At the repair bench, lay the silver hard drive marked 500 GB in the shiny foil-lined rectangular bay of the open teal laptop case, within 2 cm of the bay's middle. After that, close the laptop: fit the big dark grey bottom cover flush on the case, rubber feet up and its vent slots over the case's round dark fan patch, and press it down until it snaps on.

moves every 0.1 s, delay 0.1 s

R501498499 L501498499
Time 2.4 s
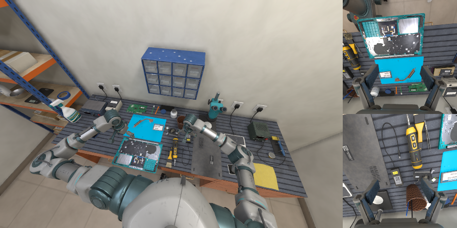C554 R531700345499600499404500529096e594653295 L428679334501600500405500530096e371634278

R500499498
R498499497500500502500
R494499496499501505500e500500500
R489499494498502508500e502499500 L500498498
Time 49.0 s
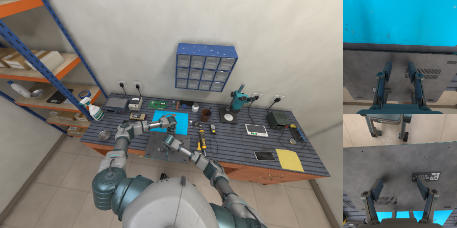C554 R500732330501600505401500513085e566680281 L502731361499600495599500487045e433657330

R520460488 L487460506
R526459487500500500504 L483458509500500500535
R527462488e527490505 L482462509
R523467489e528482510 L485467508500500501514
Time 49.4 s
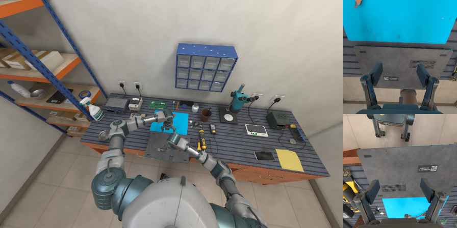C554 R510716326500600506401500513094e578678282 L495714365500600495599500487089e425649332

R517475491e523480512 L489476506
R511484494e516483511 L494484503
R506492496e508489507 L497492501
hold
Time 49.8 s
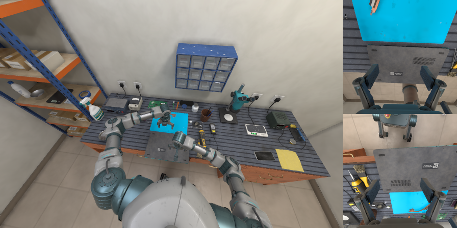C554 R515709323501600506401500513094e585671286 L492707367499600495599500487096e422646332

R500498499
L500499498
hold
hold
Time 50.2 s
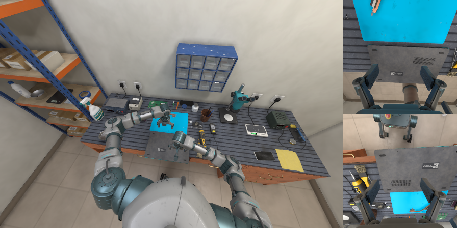C554 R515708323501600505401500513094e585671286 L491707367499600495599501487096e422646332

hold
hold
hold
hold
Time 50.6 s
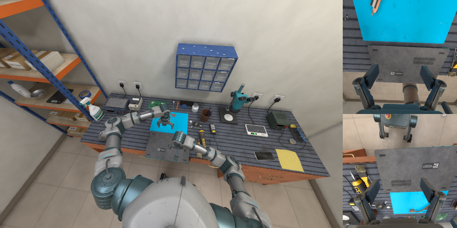C554 R515708323501600505401500513094e585671286 L491707367499600495599501487096e422646332

hold
hold
hold
hold
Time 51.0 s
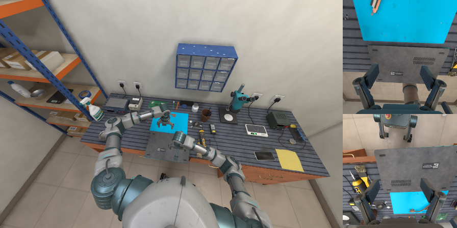C554 R515708323501600505401500513094e585671286 L491707367499600495599501487096e422646332

done
